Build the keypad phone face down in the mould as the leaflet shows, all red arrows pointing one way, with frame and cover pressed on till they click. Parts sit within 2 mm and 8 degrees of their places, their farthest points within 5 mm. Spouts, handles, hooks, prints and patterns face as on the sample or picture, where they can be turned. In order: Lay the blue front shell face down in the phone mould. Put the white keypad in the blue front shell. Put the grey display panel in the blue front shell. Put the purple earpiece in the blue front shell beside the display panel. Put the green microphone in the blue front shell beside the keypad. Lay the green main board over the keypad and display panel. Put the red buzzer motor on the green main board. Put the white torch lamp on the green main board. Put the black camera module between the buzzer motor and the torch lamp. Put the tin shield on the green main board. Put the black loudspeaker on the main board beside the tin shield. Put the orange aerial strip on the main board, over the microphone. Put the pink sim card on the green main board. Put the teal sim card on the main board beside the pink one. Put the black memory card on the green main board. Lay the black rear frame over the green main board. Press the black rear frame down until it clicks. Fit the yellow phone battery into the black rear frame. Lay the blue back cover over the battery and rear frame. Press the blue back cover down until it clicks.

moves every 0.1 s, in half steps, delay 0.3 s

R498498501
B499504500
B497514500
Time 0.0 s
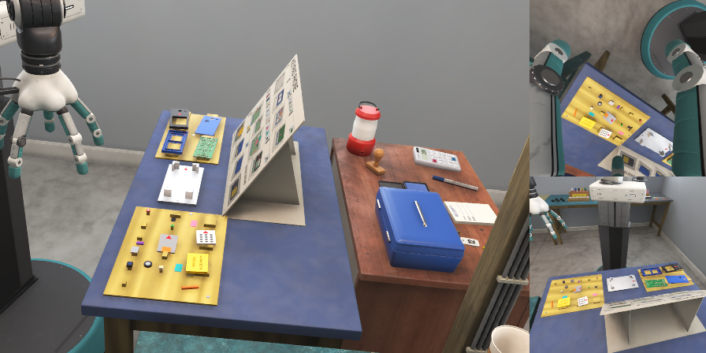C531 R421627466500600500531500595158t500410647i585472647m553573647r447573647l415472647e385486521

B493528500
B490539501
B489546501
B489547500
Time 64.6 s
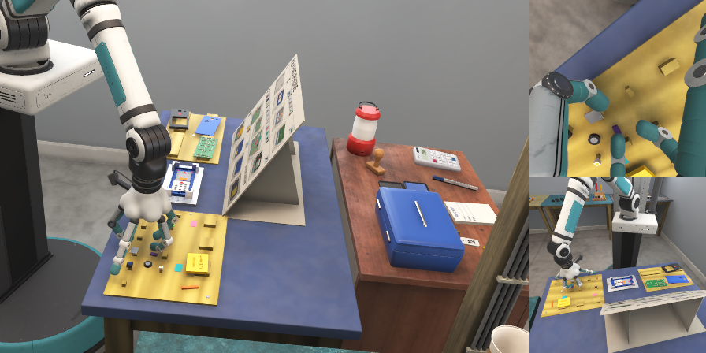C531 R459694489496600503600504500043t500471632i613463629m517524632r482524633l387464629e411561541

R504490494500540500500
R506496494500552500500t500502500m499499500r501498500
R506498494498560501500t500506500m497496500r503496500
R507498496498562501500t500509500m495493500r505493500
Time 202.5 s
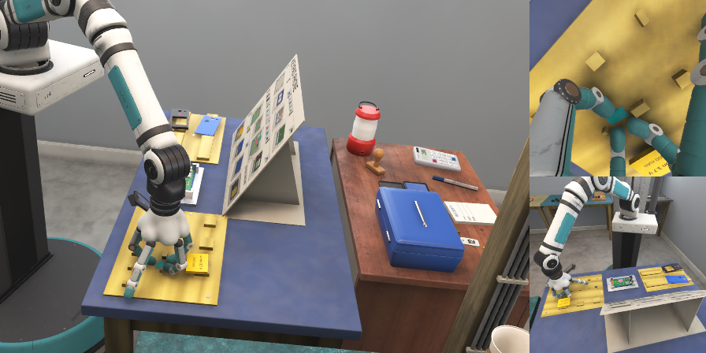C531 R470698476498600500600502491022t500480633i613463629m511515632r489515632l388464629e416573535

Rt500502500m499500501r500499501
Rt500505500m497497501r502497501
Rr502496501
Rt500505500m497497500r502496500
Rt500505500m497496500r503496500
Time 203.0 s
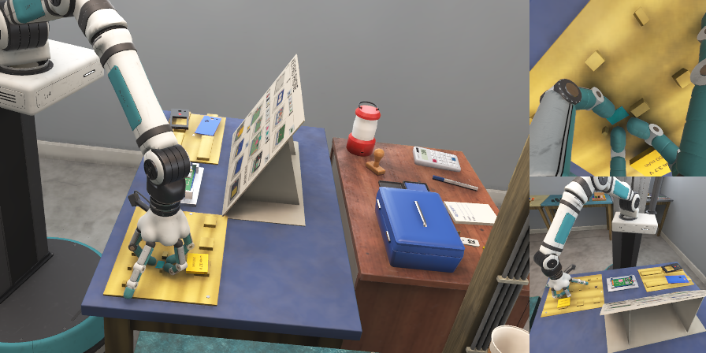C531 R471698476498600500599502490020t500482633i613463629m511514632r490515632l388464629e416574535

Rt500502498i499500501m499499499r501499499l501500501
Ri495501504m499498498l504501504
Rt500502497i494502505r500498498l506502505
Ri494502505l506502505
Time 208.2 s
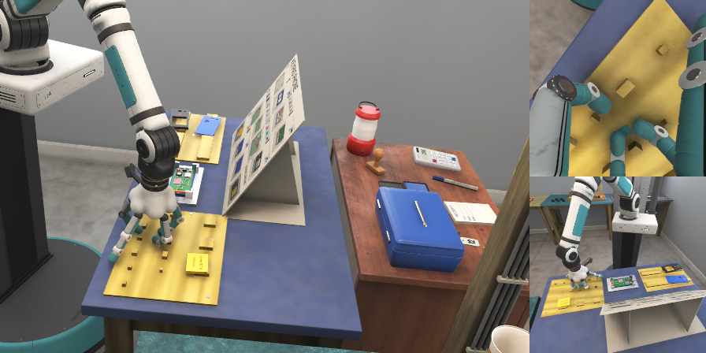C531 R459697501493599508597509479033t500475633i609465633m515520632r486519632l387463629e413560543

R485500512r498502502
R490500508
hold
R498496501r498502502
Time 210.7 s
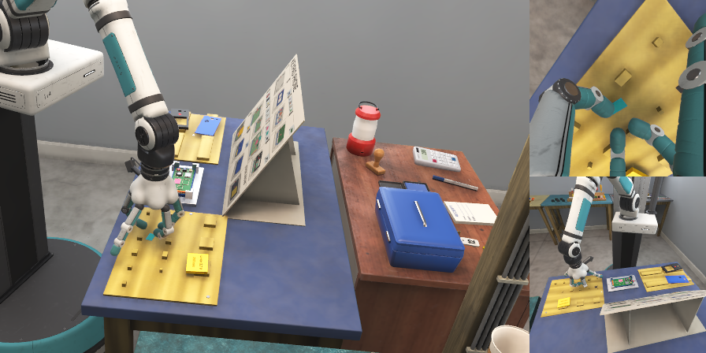C531 R461693499497600501598503479024t500480632i609465633m512516632r488516632l389464630e412556546

R498522501499502498500t500500501i503499497
R498526501
R496522501
R498510501i503499497l499499499
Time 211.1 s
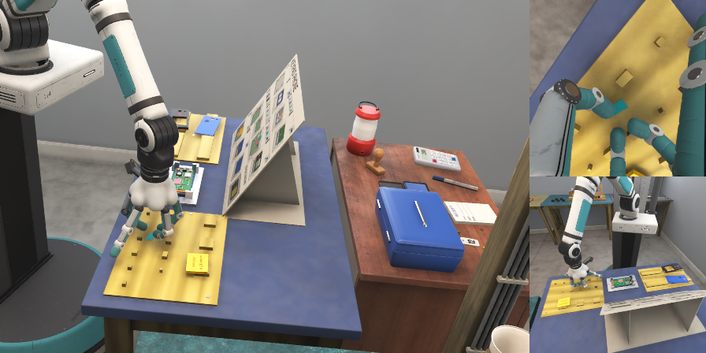C531 R461695499497600501598503478023t500481633i610464632m511516633r489516632l388464630e412558545

R498504501i503499497
Rr500500501
hold
Rt500502500i502500498m499499501r500499501
Rt500505500m497496501r502497501
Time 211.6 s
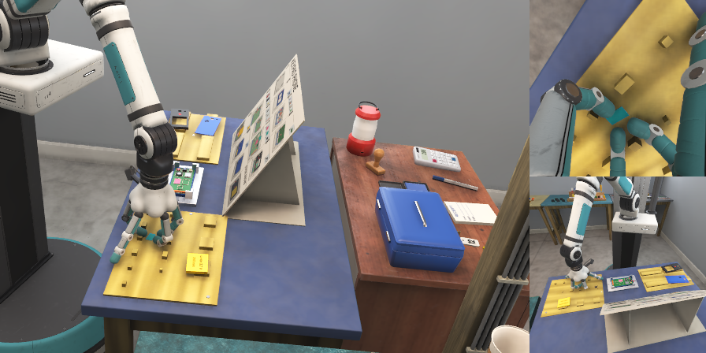C531 R461698499498600500598502478022t500481633i611464631m511515632r489516632l387463629e413559544

R496502501t500505500r503496501
Rt500505500m497496500
Rt500504500m497496500r503496500
Rt500501499i502499498m499499499r500499499
Rt500503497i500499500m499498498r501498498l503501502
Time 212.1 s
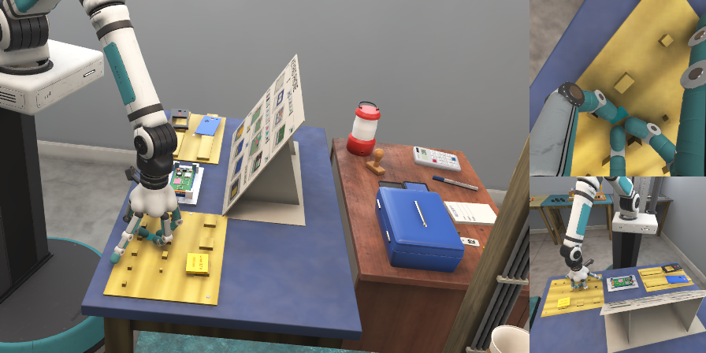C531 R462698499498600500598502478015t500485633i610464632m509512632r490513632l387463629e413559545

Ri498500502l505502504
Ri497501502m499498499l505502505
Ri497501503l506502505
Ri497501503l506502505
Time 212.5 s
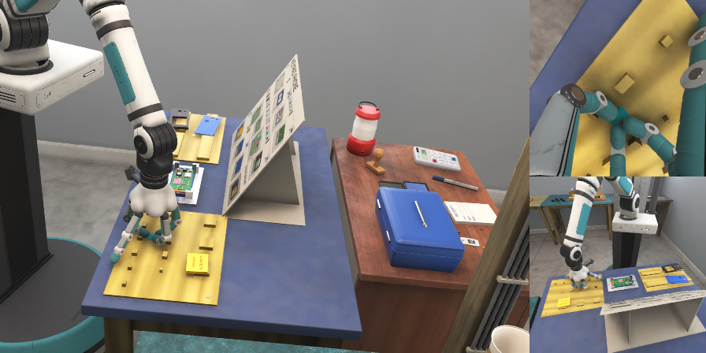C531 R461698499498600500598502478011t500487632i610464632m508511632r492511632l389464631e413559544

Ri495502504
R498498501i498501502
R498494501t500501500m500499500
R498488501
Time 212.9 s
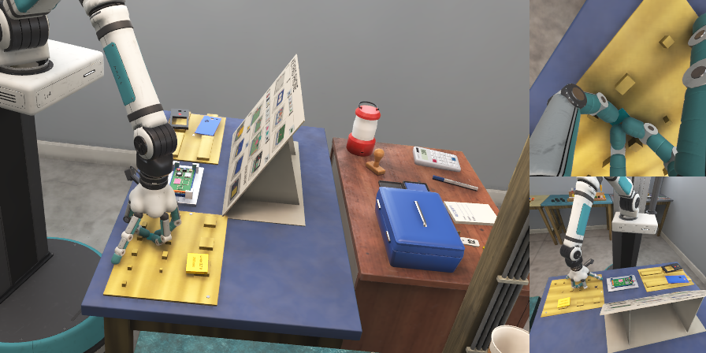C531 R461698499498600500598502478010t500487632i608465634m507511632r492511632l393465634e413559544

R498484501i501500499
R498482501
R498482501
Ri502499498
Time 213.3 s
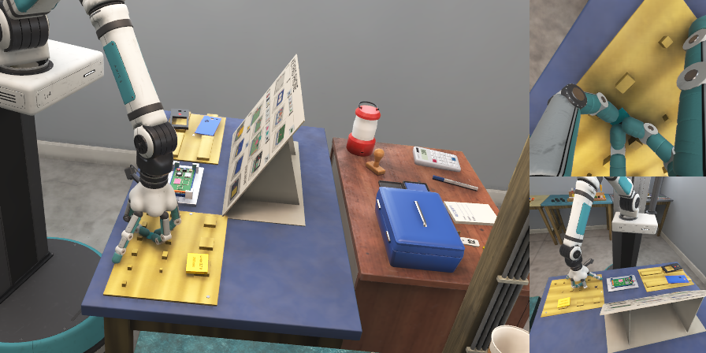C531 R461697499498600501598502478010t500487632i606466636m507511632r492511632l396466636e413559545

hold
hold
R498494501
R499488503
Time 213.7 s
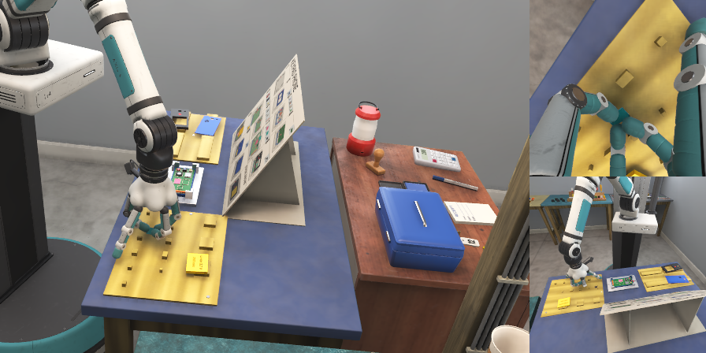C531 R461694499498600500598502478010t500487632i604467637m507511632r492511632l397467637e412557546

R501474508
R503462520
R509466552500496500500
R517476585500492500500
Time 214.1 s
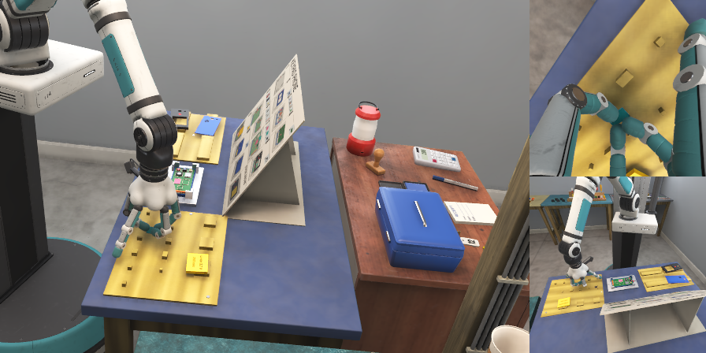C531 R461693499498600501598502478010t500487632i603467637m507511632r492511632l397467637e411556546

R521488605500490500500
R523496609500490500500
R523500609499488498500
R523498609499488498500
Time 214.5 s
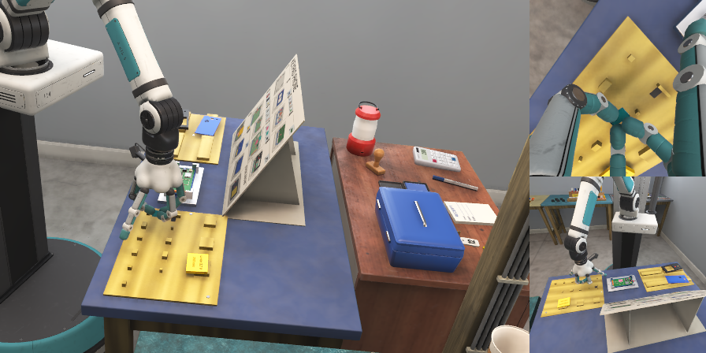C531 R463687510498600500598502481010t500487632i603467638m507511632r492511632l397467637e410550553

R522498607501488497500
R521502605501488497500
R517512593502492499500
R513520576502494499500
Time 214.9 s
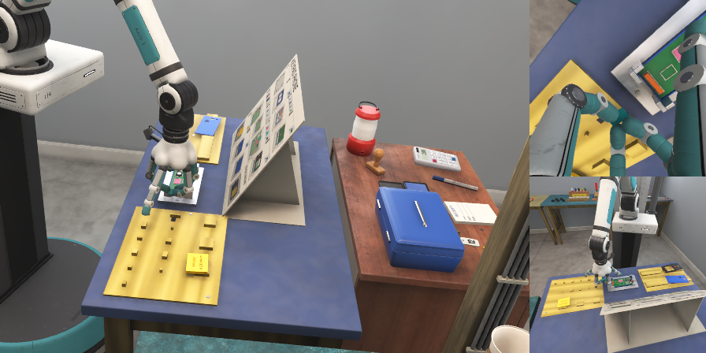C531 R469687536499600499600501490010t500487632i603467638m507511632r492511632l397467637e413545568

R510526547
R503528522
R500518506
hold
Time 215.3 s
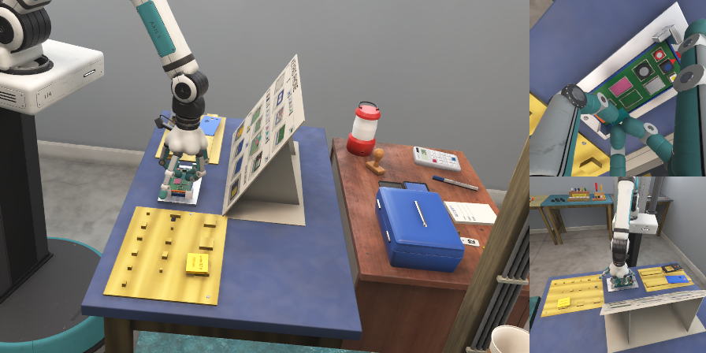C531 R474690555499600499600501496010t500487632i603467637m507511632r492511632l397467637e416546574

hold
hold
hold
hold
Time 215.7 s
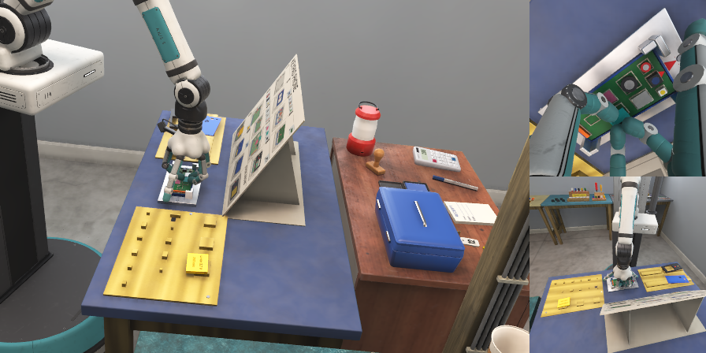C531 R474693556499600500600501496010t500487632i603467638m507511632r492511632l397467637e418548574

R497498497
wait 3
R497504499
R497506499500498500500
R497504499
